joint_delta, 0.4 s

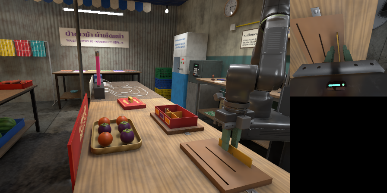R joints -61 40 103 0 37 -49, 320 333 43, 0 0 -100, -94 -34 0, 26. Torso joints 444. Base. Camera 569 815 316, 6 -97 -24, -100 -7 1

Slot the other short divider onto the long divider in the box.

R500500500500500500474 B500500500
